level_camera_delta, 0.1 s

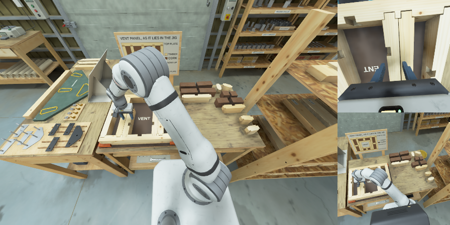R -275 618 438, -1 100 0, -100 -1 -4, 48. Base. Head -2 52. Camera 718, 0 79 62, 100 0 0

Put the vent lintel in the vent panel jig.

R528483514500510500500 B500500500 E500499
